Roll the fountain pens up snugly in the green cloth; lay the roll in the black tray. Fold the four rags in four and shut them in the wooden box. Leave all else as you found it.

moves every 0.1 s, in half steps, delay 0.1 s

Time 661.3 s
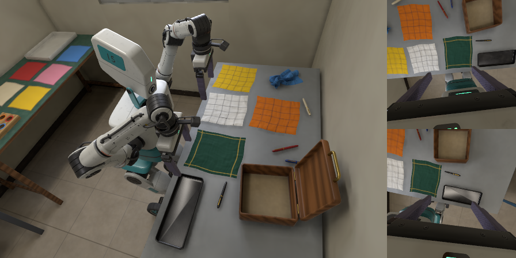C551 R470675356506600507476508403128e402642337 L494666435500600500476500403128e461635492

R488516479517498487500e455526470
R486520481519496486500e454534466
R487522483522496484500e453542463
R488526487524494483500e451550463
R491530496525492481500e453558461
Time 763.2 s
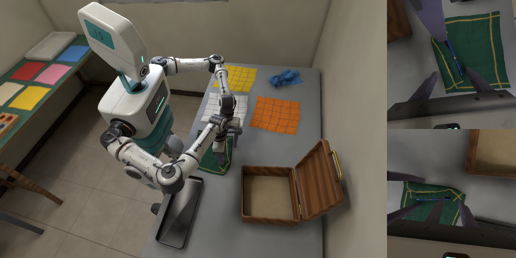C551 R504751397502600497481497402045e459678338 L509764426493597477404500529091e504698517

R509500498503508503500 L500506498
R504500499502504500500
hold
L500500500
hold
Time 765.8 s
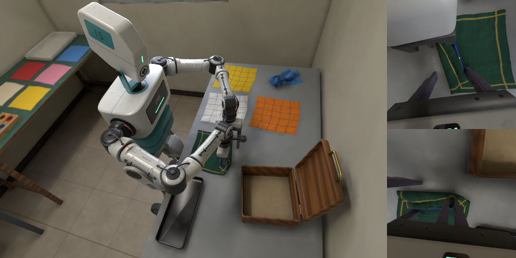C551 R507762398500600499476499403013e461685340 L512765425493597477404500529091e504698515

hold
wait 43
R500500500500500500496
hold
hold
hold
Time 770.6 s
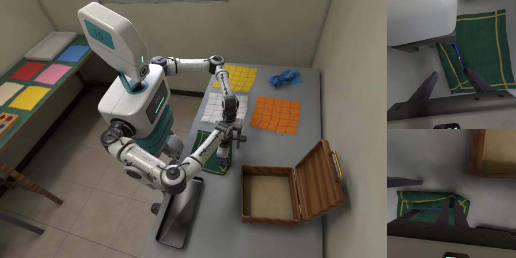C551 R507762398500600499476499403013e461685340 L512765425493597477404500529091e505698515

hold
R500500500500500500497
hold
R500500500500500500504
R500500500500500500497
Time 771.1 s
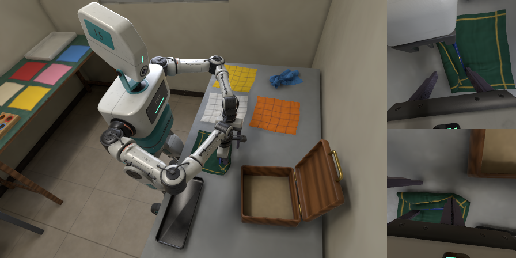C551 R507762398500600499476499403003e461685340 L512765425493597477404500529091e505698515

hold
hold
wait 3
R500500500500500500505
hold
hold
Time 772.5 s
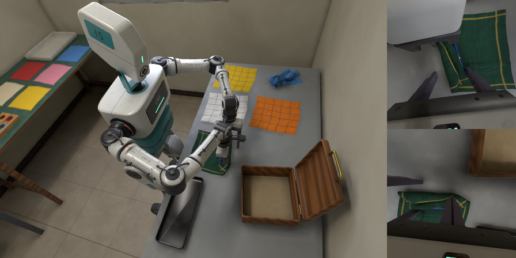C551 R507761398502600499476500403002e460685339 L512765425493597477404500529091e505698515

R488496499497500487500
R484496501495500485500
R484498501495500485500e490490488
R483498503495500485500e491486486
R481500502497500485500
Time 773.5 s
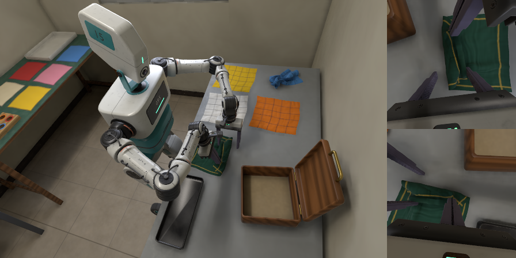C551 R498760399530595492476499403002e456682334 L512765425493597477404500529091e505699515

R487500501498500491500
R492500500497500493500
hold
hold
hold
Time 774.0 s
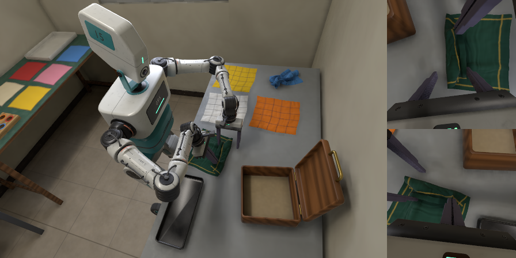C551 R495760399537592490476499403002e456683333 L512765425493597477404500529091e505699515

hold
R501500504500500498500
R501500506
R502502509
R502502509500500500512
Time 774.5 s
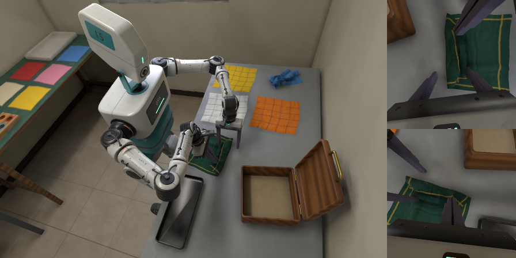C551 R495760400538592490476500403002e456683334 L512765425493597477404500529091e505699515

hold
hold
hold
R502500500500500500515
hold
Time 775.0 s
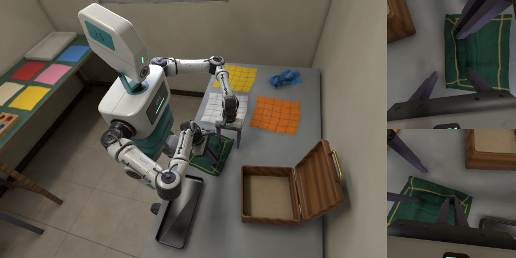C551 R495760401538592490476500403025e457684335 L512765425493597477404500529091e505699515

R500496500500500500504
R498486498
R499474496500500500507
R499466496
R498466498500498502503
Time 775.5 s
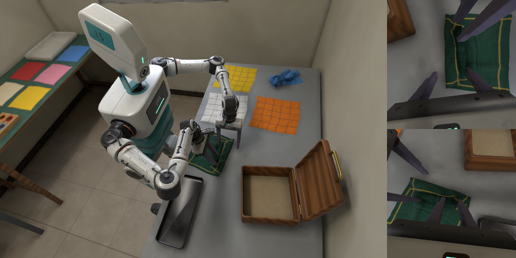C551 R495756400538592490476500403040e456682334 L512765425493597477404500529091e505699515

R498478500499490504500
R500494500499480504505
R500500500499474506500
R500502502496470507505
R502500502496468507500e490488490
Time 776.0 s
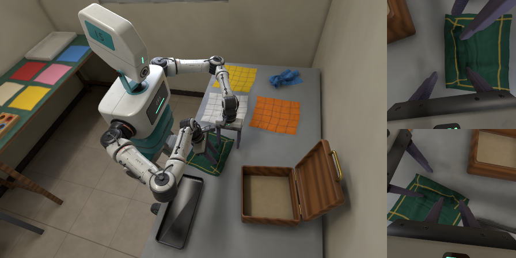C551 R495752400535593495492498400054e454679331 L512765425493597477404500529091e505699515

R500502502498466508505
R500500502498466508500 L498496500
R502500502498468508505 L498492500500500500503
R503500503498468508500 L500486500
R502502502496466507505 L498482500500500500504
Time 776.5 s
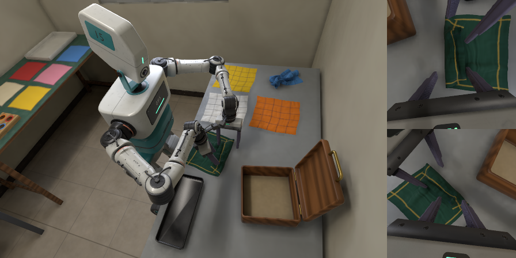C551 R495753401529596503524496403063e451677329 L512764425493597477404500529091e505699515

R502500502496466507500 L496482501
R503500503498468508505 L497482503
R504500501498468508500 L497484503504502501500
R504502501498466508505e505490507 L496484501506504499500
R505502503496466507500 L496486501508506500500
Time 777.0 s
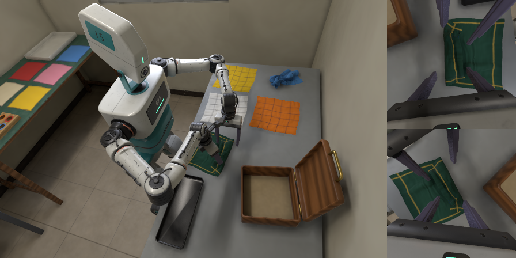C551 R496753402519598509554497416079e451677328 L511759426493597478405500530095e505696515

R505500503496466507505 L496486501508506500500
R505500503498466508500 L496488501508504500500
R505502503498468508504 L494488499508504500500
R505502503496468507500 L494490499506504499500
R507500504496470507504 L496492501506504499500
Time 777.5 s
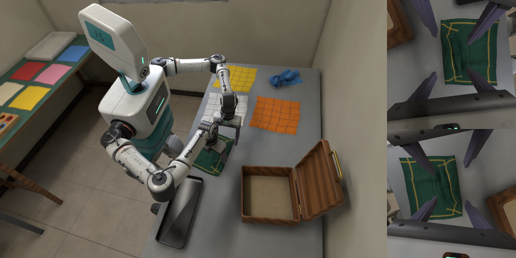C551 R497753402509599511578500437088e453676331 L510755425492599486406498534095e507693510

R505500503499472506500 L496492499508504500500
R505500503499476506500 L495494497508504500500
R506500501497480503500 L495496497506504499500
R505500503499484504503 L496498499504504499500
R503500503499488504500 L498498500504502501500
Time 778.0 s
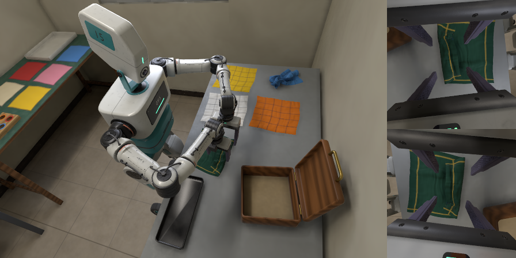C551 R499753403501600510590503457095e456677334 L509753425492599493407496537095e507691505

R502502500500490502500 L498500498502502500500
hold
R500500500
hold
hold
R500506500 L500506500
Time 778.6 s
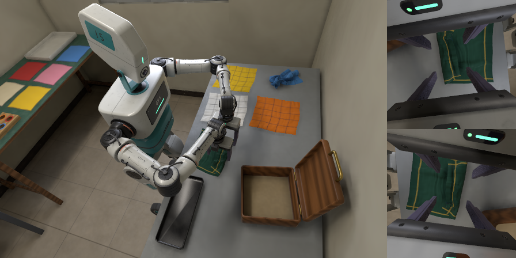C551 R499753404499600510592505462095e457678336 L508753425492600494408495539095e507691504

R498512500498502500495 L498512500500500500495
R496520501 L498518500
R496524501 L496524499500502498500
R498526502500502498500 L498528500
R498528502500502498495 L498528500500502500500
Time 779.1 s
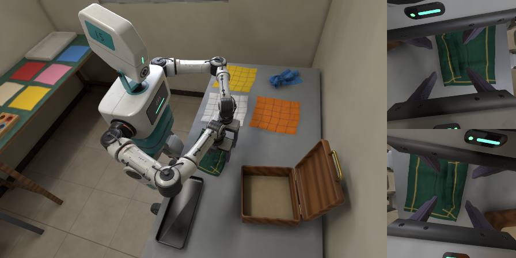C551 R499758404499600509592504461090e458680336 L508758425493600494408496539090e507693504

R498528500 L500528500500502500495
R500526500e502506502 L500526500
R502520500 L500520500
R500514500500500500495 L500514500500500500495
R500508498 L502508500
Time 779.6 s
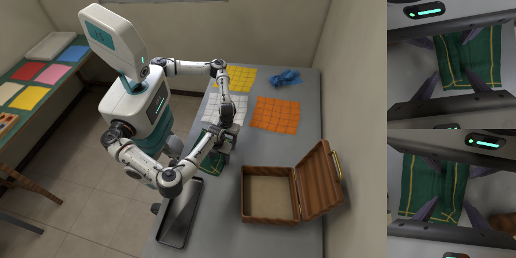C551 R498765404500600509592504461079e458682336 L508765425493600495409496540080e507696503

R504502499500502500495 L504502499498500500495
R504500499 L505500497
R504500499500500500495 L503500497500500500495
R505500497 L502500498
R505500497500500500495 L504500499500500500495
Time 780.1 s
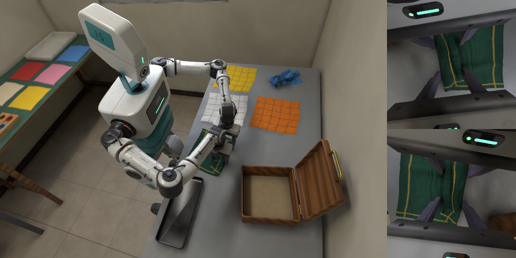C551 R499765403500600509592504460070e458683336 L509765424493600494409496540070e507697503

R504500499 L506500499
R504500499500500500495 L505500497500500500495
R505500497 L505500497
R505500497500500500495 L505500497500500500495
R504500499 L505500497
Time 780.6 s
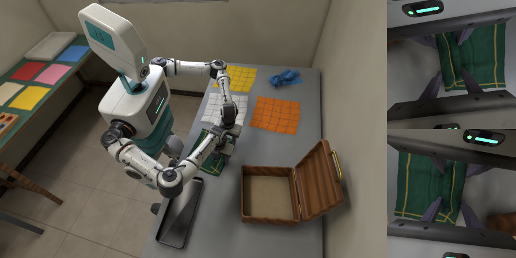C551 R501765403500600509592504460055e458683336 L510765424493600494409496540055e507697503

R504500499500500500495 L504500499500500500495
R505500497 L504500499
R505500497500500500495 L505500497500500498495
R505500497
R504500499500500500495 L504500499500500500495
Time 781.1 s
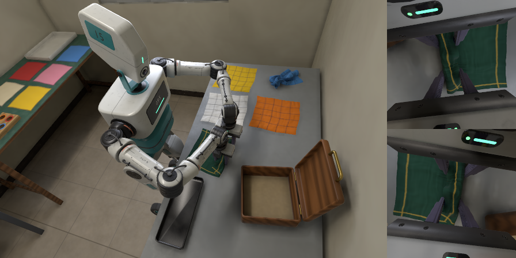C551 R502765402500600509592504460045e458683337 L511765423493600494409496540045e507696502

hold
R502500500500500500496 L500500500500500500496
hold
R500500500500500500495 L500500500500500500495
hold
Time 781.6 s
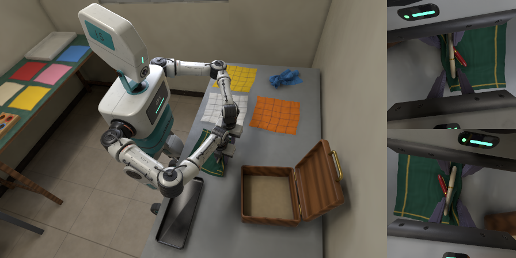C551 R502765402500600509592504460030e459683337 L512765423493600494409496540031e507696502

R500500498500500500495 L500500500500500500495
L500500500
R500500500500500498494 L500500500500500500495
hold
R500500500500500500500 L500500500500500500497
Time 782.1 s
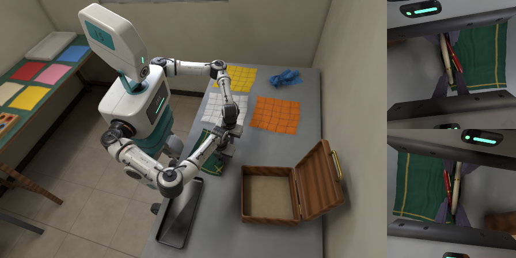C551 R502765402500600509592503460020e458683337 L512765423493600494409496540021e507696502

hold
hold
hold
hold
hold
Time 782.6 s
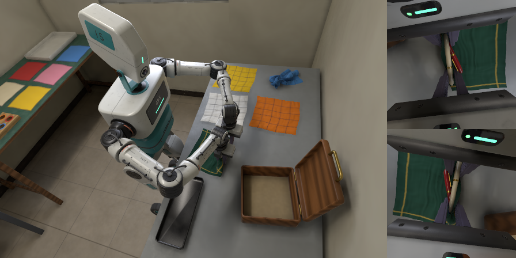C551 R502765402500600509592504460020e458683337 L512765423493600494409496540019e507696502

hold
hold
hold
hold
R500500500500500500505 L500500500500500500506
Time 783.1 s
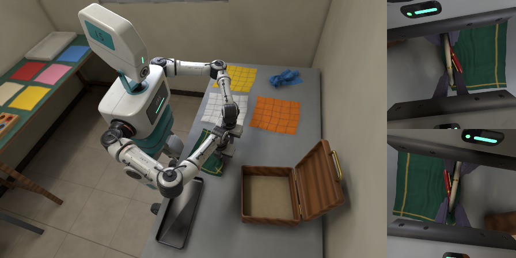C551 R502765402500600509592504460020e458683337 L512765423493600494409496540019e507696502

hold
R500498500
hold
hold
hold
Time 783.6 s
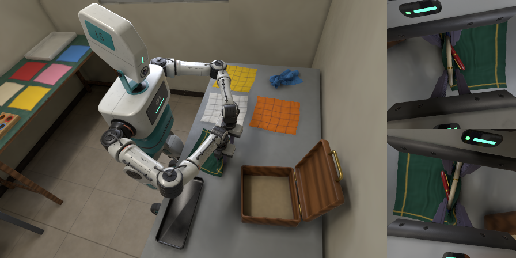C551 R502765402500600509592504460025e458683337 L512765423493600494409496540025e507696502

R500500500500500500505 L498500500500500500505
R498500502 L496500501
R493500503500500500505 L495500503500500500505
R493500503 L495498503
R495500503500500500505 L493498503500500500505
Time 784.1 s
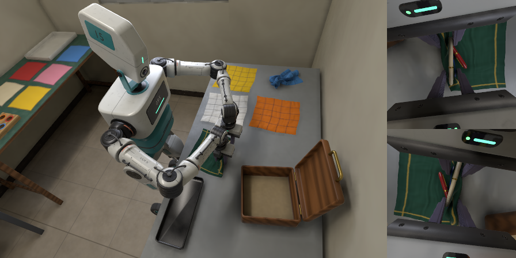C551 R502765402500600509592504460035e458683336 L511765423494600494409496540035e507696502

R493500503 L493500503
R493500503500500500505 L495502503500500500505
R493500503 L495500503
R495500503500500500505 L493500503500500502505
R495500503 L493500503
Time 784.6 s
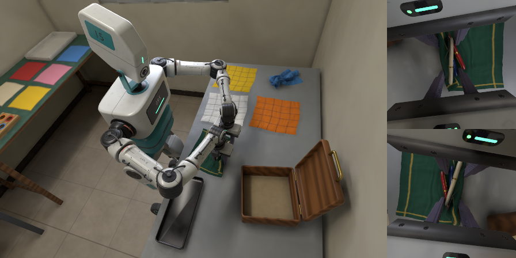C551 R500765403500600509592503460050e458683336 L509765424493600494409496540050e507696503

R493500503500500500505 L493500503500500500505e502492500
R493500503 L493500503
R493500503500500500505 L495500503500500500505
R495500503 L495500503
R495500503500500502505 L495500503500500500505
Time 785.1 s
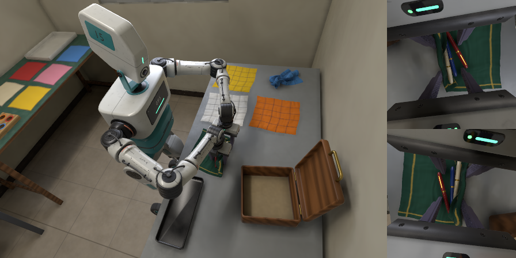C551 R498765404500600509592503460060e458683336 L508765425493600494409496540060e507696504

R493500503 L495500503
R493500503500500500505 L493500503500500500505
R493500503 L493500503
R493500503500500500505 L494500501500500500505
R495500503 L493500503
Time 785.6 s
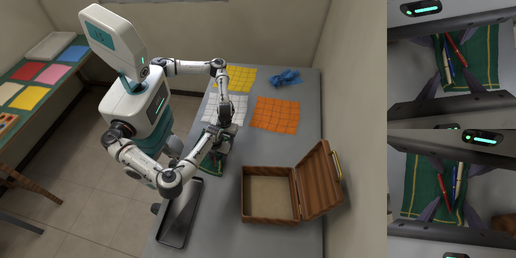C551 R497765405500600509592504460075e458683336 L506765426493600494409496540075e507696505

R496500501
L498500502
hold
hold
R500492500 L500492500
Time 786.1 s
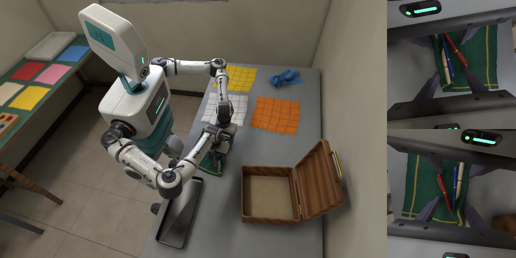C551 R496765405500600509592504460075e458683336 L505765426493600494409496540075e507696505

R500482500 L500484500
R500470500e498478500 L500474500e500494498
R500464500500500500503 L500470500500500500503e502484498
R500464500 L500472500
R498470500500500500497 L500472500
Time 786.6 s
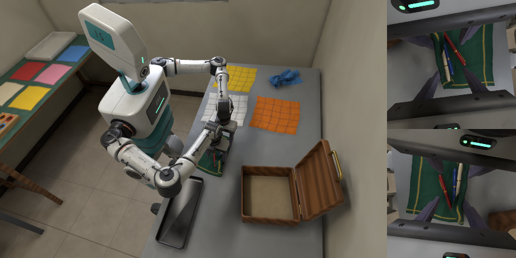C551 R496758405500600509592503460075e457679335 L505759426493600494409496540075e507694505

R500476492496500499500 L503476505502500498500
R499482484494500501500 L508482510505500495495
R500486471494500501500 L512486519505500495500
R500488461494500501495 L517488526505500495500
R499492455494500501500 L520492531503500495500
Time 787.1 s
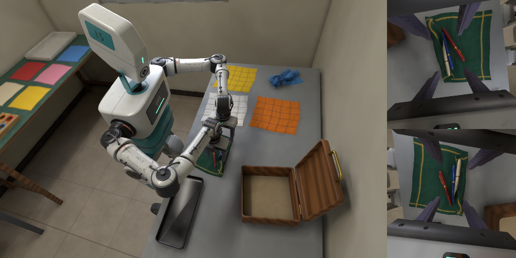C551 R496752400500600505592502460067e456676334 L507754429496600497408498540078e507690506

R498494453494500501495 L522494531503500495500
R498496461494500499500 L519496527503500497495
R500498471 L512498519503500497500
R499500485 L506500509502500498495
R499502496498500502500
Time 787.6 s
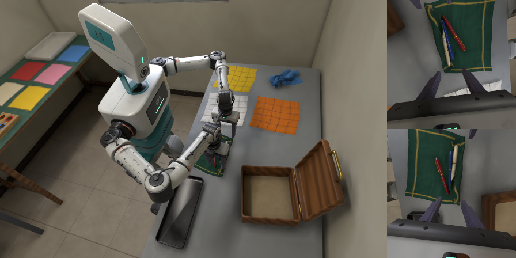C551 R496751390501600501592500460062e452675329 L511753436500600500408500540063e507688511

R500502500 L500500500500500500497
hold
R500500500500500500497 L500500500500500500495
R502504502 L500506500
R505510503500500500495 L502512502500500500495
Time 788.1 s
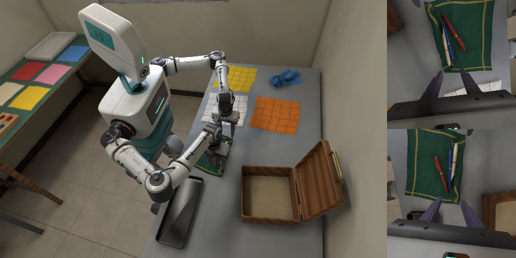C551 R496751390500600500592500460062e452675330 L512753436500600500408500540055e507688511

R507516506e505498505 L502520502
R509520506500500498496e505502505 L500524502500500500495
R510522508 L500528502
R510522508500500500497 L500528502500500500495
R510522508 L502528502
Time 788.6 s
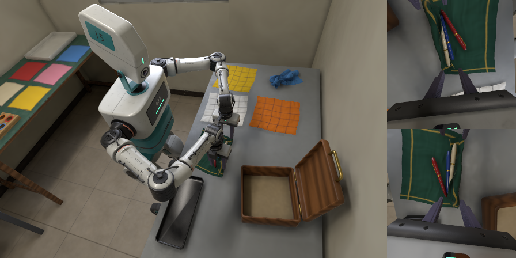C551 R498757392501600500592499460050e454676331 L512759437500600500408500540040e507691512

R509522506 L500526500500500500495
R507518506 L500522500
R505512505 L500514500
L500506500
R500502500500500500497 L500502500
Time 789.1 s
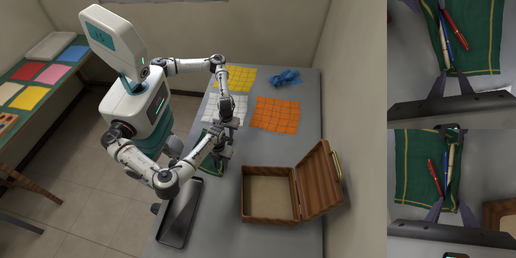C551 R500761393501600500592499460050e456679334 L512764437500600500408500540035e506694512

R500500500500500500495 L500500500500500500495
hold
R500500500500500500495
L500500500500500500497
hold
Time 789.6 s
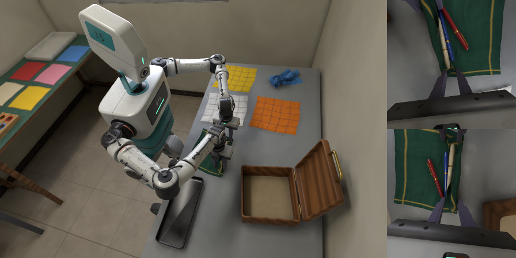C551 R500761393501600500592499460039e456679334 L512764437500600500408500540027e506694512

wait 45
R500500500500500500495 L500500500500500500495
hold
hold
R500500500500500500496
L500500500500500500497
hold
